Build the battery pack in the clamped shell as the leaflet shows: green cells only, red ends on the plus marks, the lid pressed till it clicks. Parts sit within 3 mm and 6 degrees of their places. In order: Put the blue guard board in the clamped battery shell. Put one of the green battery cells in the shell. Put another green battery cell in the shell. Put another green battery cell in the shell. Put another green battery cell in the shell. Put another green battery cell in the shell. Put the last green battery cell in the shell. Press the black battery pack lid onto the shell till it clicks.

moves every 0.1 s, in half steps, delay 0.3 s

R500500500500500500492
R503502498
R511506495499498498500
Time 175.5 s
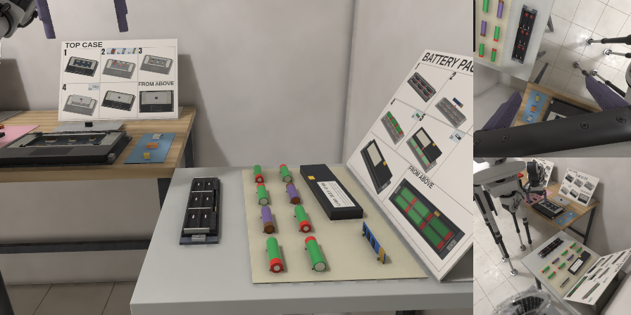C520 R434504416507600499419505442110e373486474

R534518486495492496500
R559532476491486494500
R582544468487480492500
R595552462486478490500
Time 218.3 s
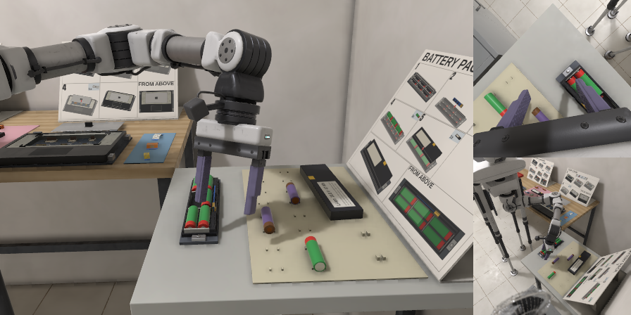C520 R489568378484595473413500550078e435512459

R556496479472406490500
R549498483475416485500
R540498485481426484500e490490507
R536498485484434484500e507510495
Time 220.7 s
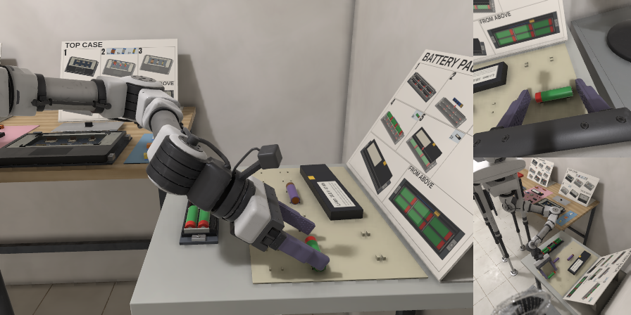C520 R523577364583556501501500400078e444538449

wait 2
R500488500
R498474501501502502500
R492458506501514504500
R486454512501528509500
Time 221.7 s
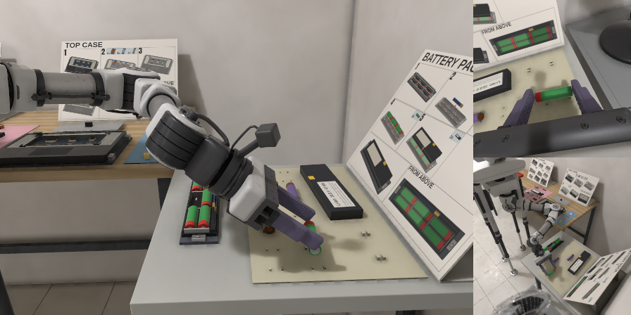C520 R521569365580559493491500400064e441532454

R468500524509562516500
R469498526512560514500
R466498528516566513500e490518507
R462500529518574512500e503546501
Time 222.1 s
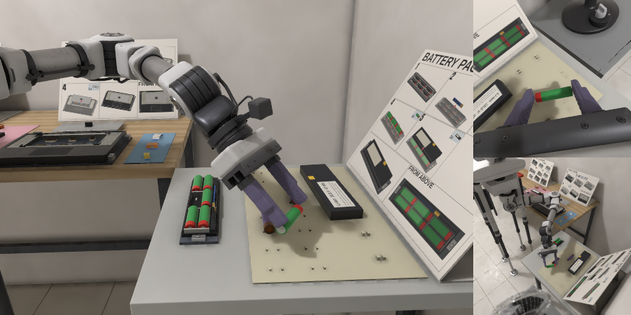C520 R514567371558572461443501418064e426514466

R457504529521578512500
R449502535527590508500
R440502543532604505500
R435504550533608499500
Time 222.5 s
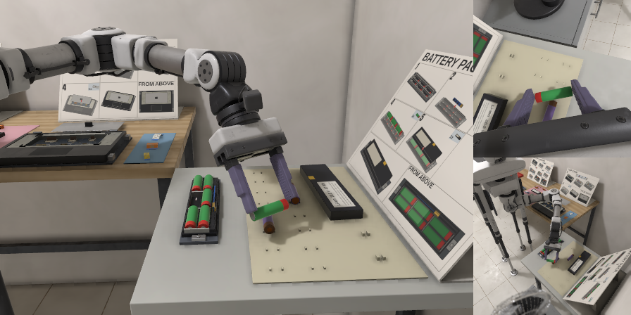C520 R507567377528581449411501455064e423515468

R434504552533608492500
R436504556533610485500
R438506557530610480500e484468509
R439510559524608474500
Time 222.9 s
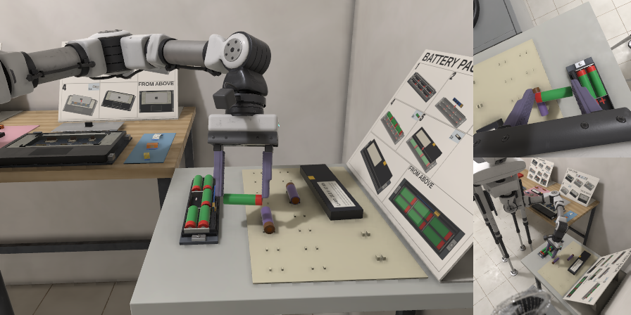C520 R496567385495591458401502516064e428514465

R443514558517602471500
R455516548510582476500
R470514535506558484500
R484512519503532491500
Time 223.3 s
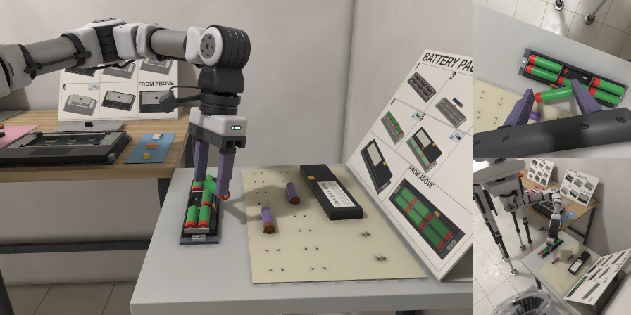C520 R481568398488599492453501588064e424509467

R495508506
R500504500500502500500
R500502500
hold
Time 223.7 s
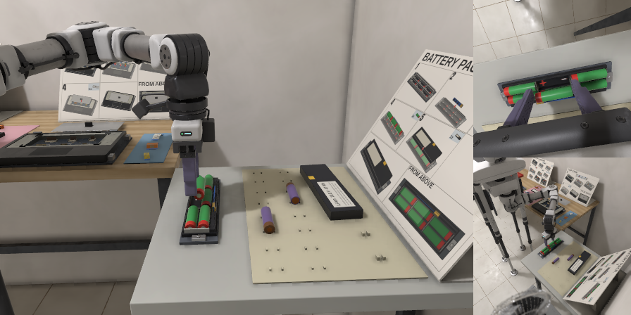C520 R473571406500600500498500600064e413511473

hold
hold
R493506500
R487512502
R488512501
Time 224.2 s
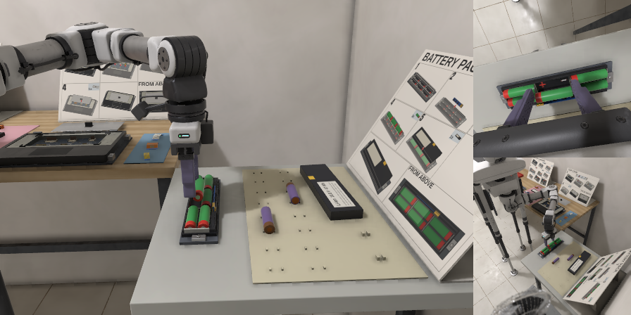C520 R473572406500600500499500600064e413511473

R493512500
R497512499
R500510500
R500506500
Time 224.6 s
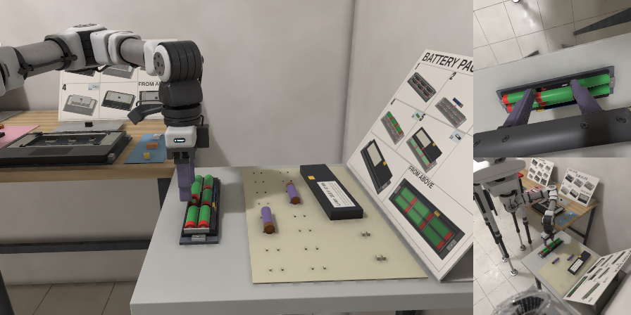C520 R471574406500600500499500600064e411512474

R500504500500500500514
hold
hold
hold
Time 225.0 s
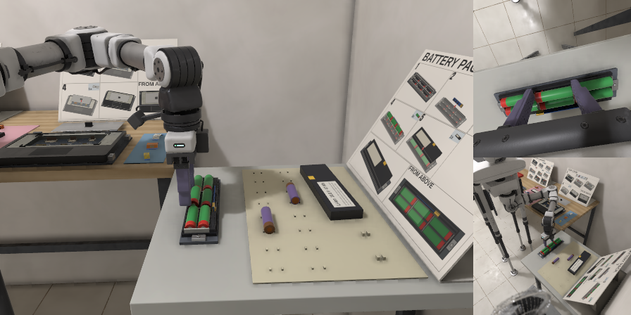C520 R471576406500600500499500600064e411513474

hold
hold
hold
hold
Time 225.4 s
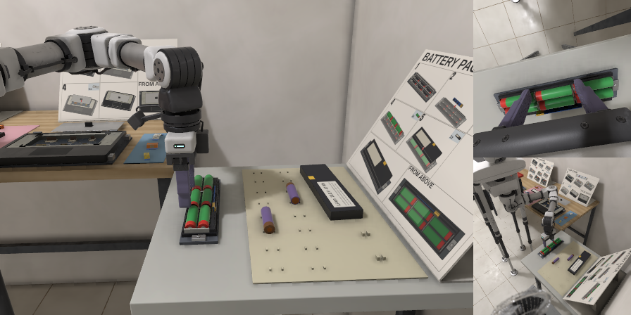C520 R471576406500600500499500600078e411513474

R500490500
R503480501500498500500
R517470503500488500500
R538466506500474500500
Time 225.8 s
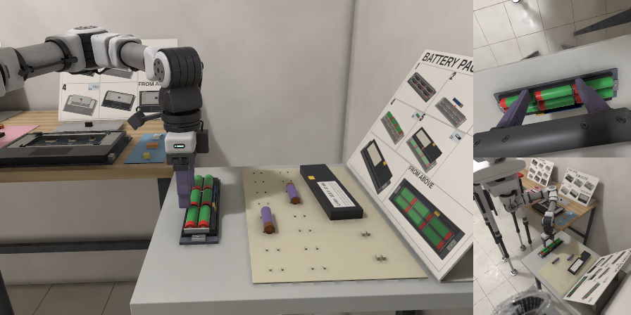C520 R471576406500600500499500600078e411513474

R574472512500450500500
R605482518500426500500
R624492522500414500500
R632496523500408500500
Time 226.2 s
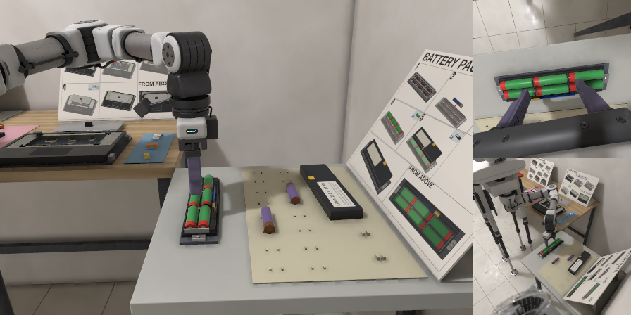C520 R477569407500600500484500599078e413510473

R635500524499406498500
R635502524501406497500
R632508523502408499500
R625514523502412499500
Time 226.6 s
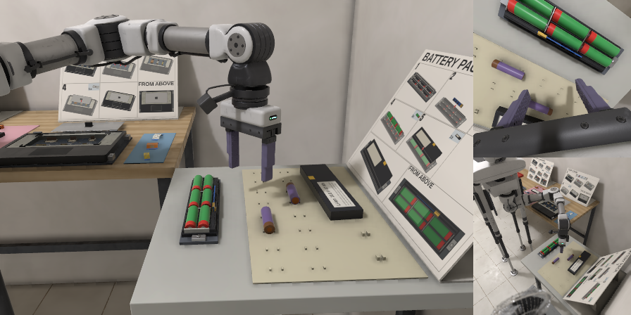C520 R504568412499600500427499569078e428507464

R600520519501428497500
R572522513501450497500
R539520507501472497500
R517514503
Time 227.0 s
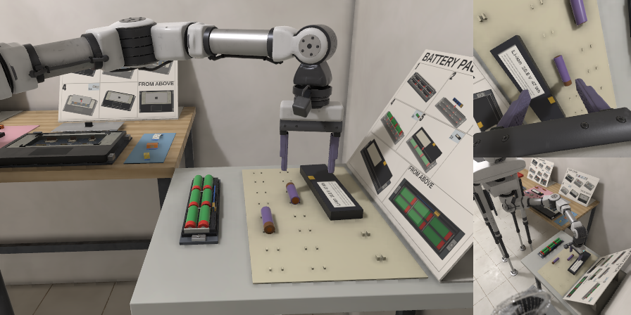C520 R531570417499600500400499509078e445509449

R504508502502498499500
hold
hold
hold
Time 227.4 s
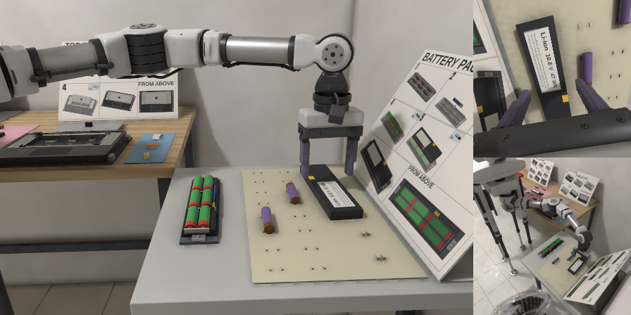C520 R539573419500600500400500491078e451512441

R504508502500502500495
R506518505
R505526504
R503528501
R501524502
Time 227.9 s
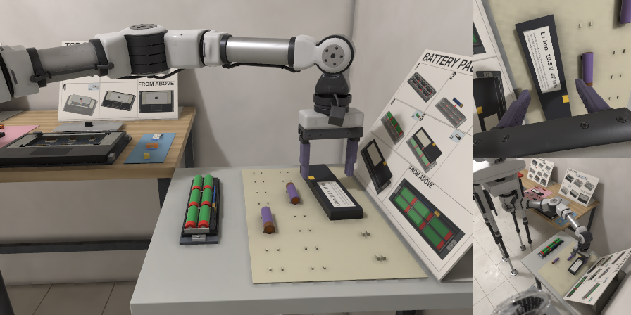C520 R539574419500600500400500491078e451512441

R501518502499502498471
R500510500
R500504500500500500500
R500504500
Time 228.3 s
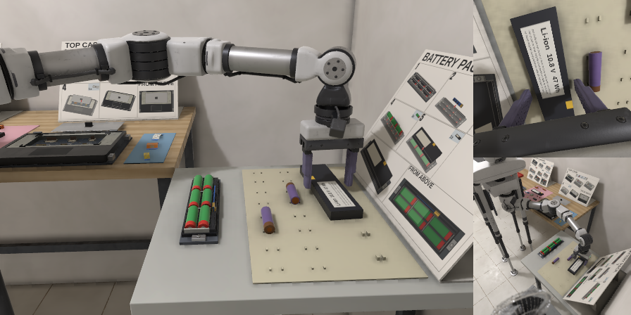C520 R540580419499600500400500492073e452515440

hold
hold
R500492500
R497478499500496500500
R489460498500486500500
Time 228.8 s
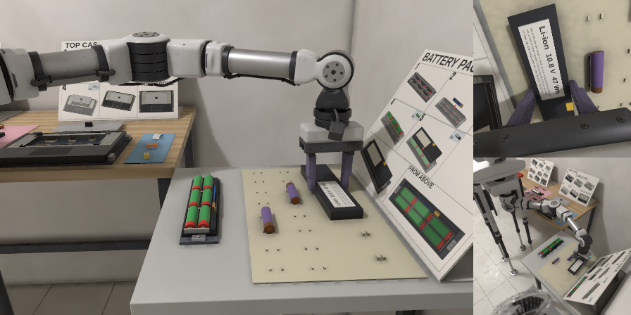C520 R540580419500600500400500492057e452516441

R475452495500470500500
R456462492500442500500
R436478488500418500500
R423488487499404503500
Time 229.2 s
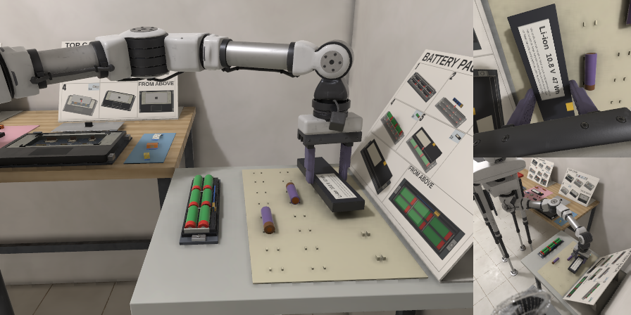C520 R538575419500600500401500485057e451513442

R419496485499396503500
R417500484498394501500
R415500483498394501500
R417500484498392501500
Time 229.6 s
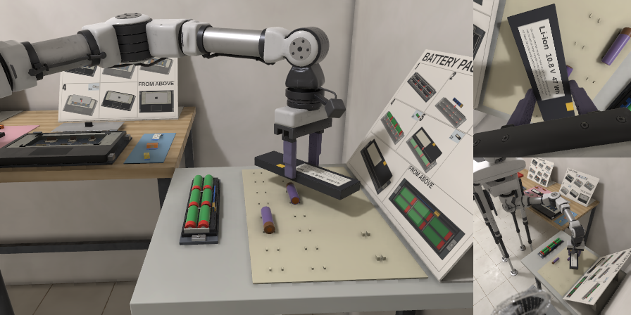C520 R524570416500600500429501429057e442507452

R417502484498392501500
R417502484499394503500
R417500484499394503500
R417500484500394500500
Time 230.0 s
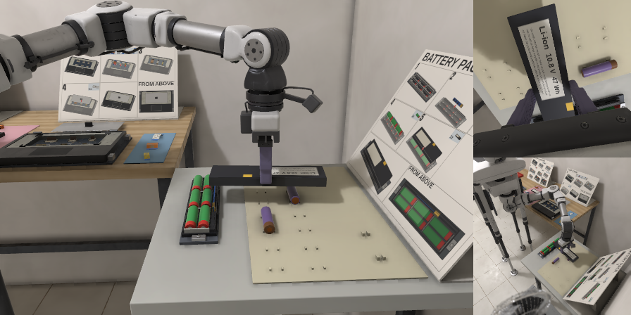C520 R508570413501600500492500400057e431501460

R417502484500394500500e453484523
R419502485498394501500e456504525
R425504486498400501500e459496518
R439508489499420503500e469510519
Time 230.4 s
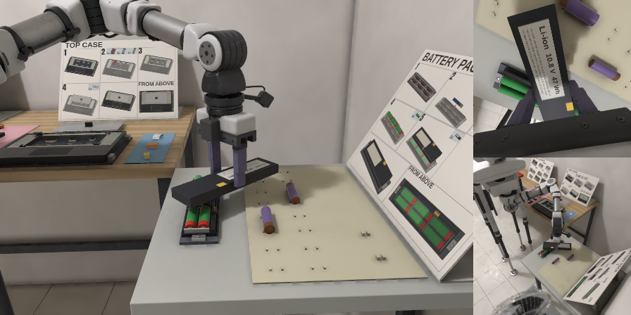C520 R487570409501600501573500432057e420492465

R456508492499442503500e480520516
R478508496500468500500e490512510
R492504498500488500500
hold
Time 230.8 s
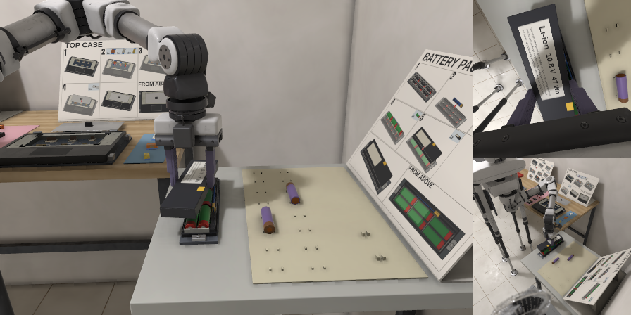C520 R473571406500600500600500491057e412493470

hold
hold
hold
hold
R513502501e507510495
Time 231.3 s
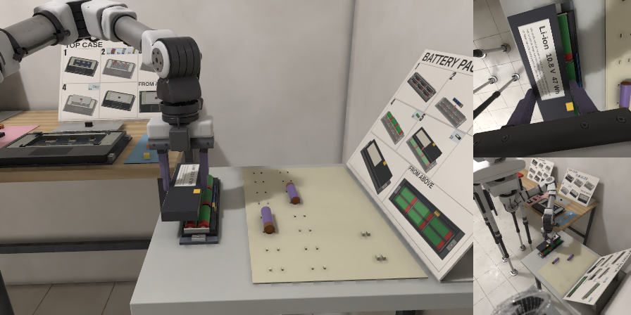C520 R471572406500600500600500501057e410495471

R526504499502500499500
R532506497503500501500
R530508498
R521512498502500499500
R510512500
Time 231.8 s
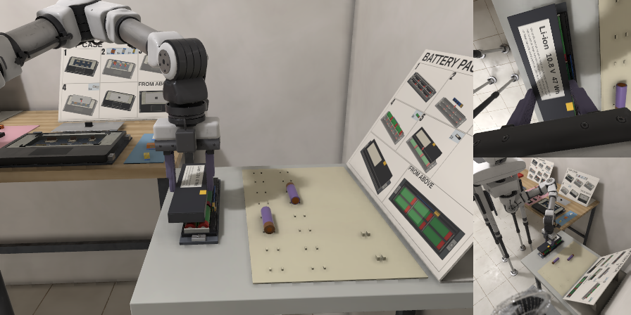C520 R473573406500600500600500501057e412496470

R503512501
R500512500
R500510500
R500508500
